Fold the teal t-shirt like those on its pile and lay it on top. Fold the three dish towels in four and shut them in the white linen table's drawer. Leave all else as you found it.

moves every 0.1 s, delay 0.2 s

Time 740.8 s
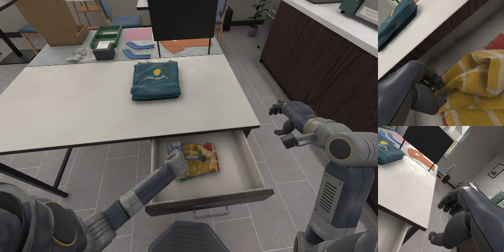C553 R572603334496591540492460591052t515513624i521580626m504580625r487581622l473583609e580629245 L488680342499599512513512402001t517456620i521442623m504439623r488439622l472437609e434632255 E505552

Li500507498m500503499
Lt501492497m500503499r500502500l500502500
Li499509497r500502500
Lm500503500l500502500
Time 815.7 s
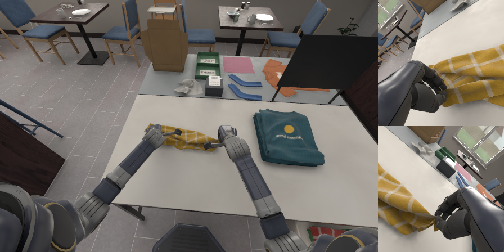C553 R539664356500597524501476597000t515544621i521556625m504557624r487553622l472555609e565633245 L461676365498600509526509404000t516456622i521442625m504442625r488446622l472444609e427627268 E505552

L492483499505508501500
L492483499505508500500
L492484499504507500500
L493487499503505501500
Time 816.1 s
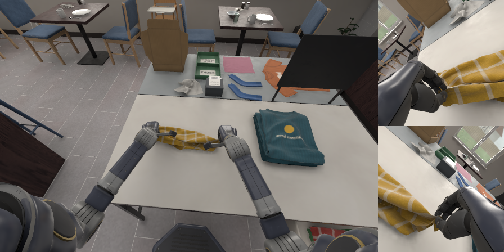C553 R539664356500597524501476597000t515544621i521556625m504557624r487553622l472555609e565633245 L458669365498599516514516402000t516456622i520442625m504442625r488447622l473445609e425628262 E505552

L494491499503504501500
hold
hold
hold
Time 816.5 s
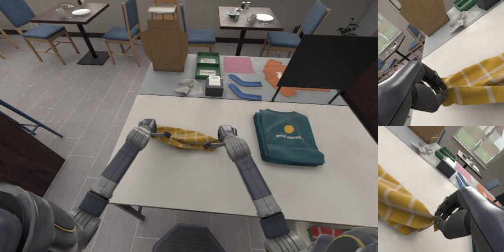C553 R539664356500597524501476597000t515544621i521556625m504557624r487553622l472555609e565633245 L455664365498598521506521402000t516456622i520442625m504442625r488447622l473445609e424629258 E505552

hold
hold
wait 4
R503494501500499500500 L502494497500501500500
R506487504500498500500 L504487495
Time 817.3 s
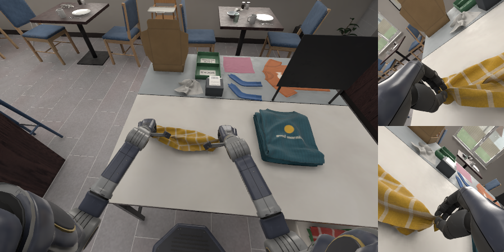C553 R539664356500597524501476597000t515544621i521556625m504557624r487553622l472555609e565633245 L455664365498598521506521402000t516456622i520442625m504442625r488447622l473445609e424629258 E505552

R509480506500497500500 L506480493501502500500
R511476507500497500500e516495514 L507475492501503500500
R511473507500497500500 L506473492501503500500
R511472507500497500500 L506473492501503500500e492496504
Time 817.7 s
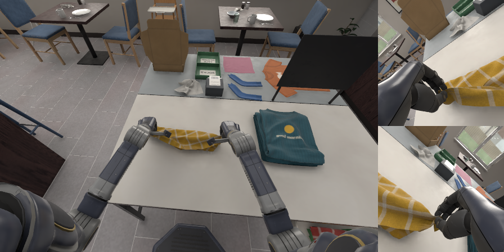C553 R542658359499597524498476597000t515544621i521556625m504557624r487553622l472555609e567632248 L457658363499598522504522402000t516456622i520442625m504442625r488447622l473445609e424629257 E505552

R509472505500496500500 L505472492501503500500e491495506
R507472504500496500500 L504472493501503500500e491495507
R506472502501497500500 L502472494501503500500e491494508
R505472500501498500500 L501472494501503500500e491494510
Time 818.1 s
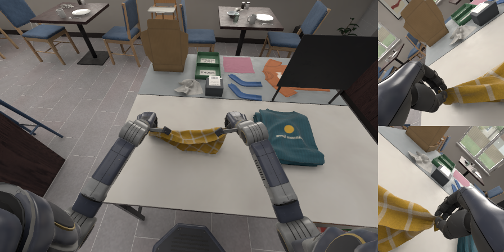C553 R546646362498597524493476597000t515544621i521556625m504557624r487553622l472555609e574629254 L459646360500597523499523403000t516456622i520442625m504443625r488447622l473445609e421628258 E505552

R504472499 L500472494e491493511
R503471498 L500471495501501500500e491492513
R502471498 L500471496e490491515
R502471498501500501500 L500471495e490491516
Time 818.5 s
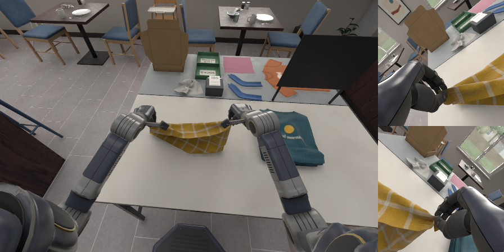C553 R548634362498597525490475596000t515544621i521556625m504557624r487553622l472555609e579626259 L460634358501597525496525403000t516456622i520442625m504443625r488447622l473445609e417625262 E505552

R502471498 L499471495501501500500e490490516
R502470497501500500500 L499471496
R501470496 L499470496
R501470495501500500500 L499470496501501500500
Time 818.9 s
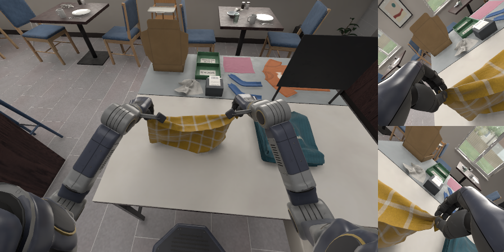C553 R549621362497597526490474596000t515544621i521556625m504557624r487553622l472555609e582623265 L459621357501597526495526404000t516456622i520442625m504443625r488447622l473445609e413621268 E505552

R501470494 L498470496
R500471493 L497471497501501500500
R500476494501500500500 L498476498e492485515
R500483495 L499483498e493487511
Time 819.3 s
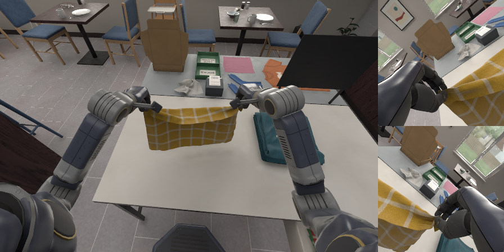C553 R549608360497596527490473596000t515544621i521556625m504557624r487553622l472555609e585618272 L459608356501596527494527404000t516456622i520442625m504443625r488447622l473445609e410615276 E505552

R500491497 L500491498e497493506
R500497498 Le499499502
L500499499
hold
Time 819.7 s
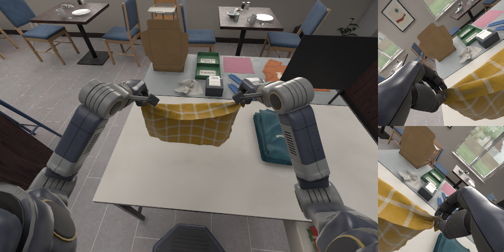C553 R549602359497596528490472596000t515544621i521556625m504557624r487553622l472555609e587615275 L458602355501596527493527404000t516456622i520442625m504443625r488447622l473445609e407611281 E505552

hold
hold
hold
hold
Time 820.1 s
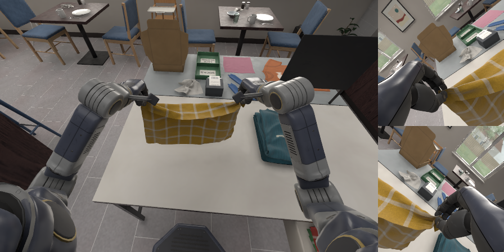C553 R549602359497596527490472596000t515544621i521556625m504557624r487553622l472555609e587615275 L458602355501596527493527404000t516456622i520442625m504443625r488447622l473445609e407610281 E505552

hold
hold
hold
hold
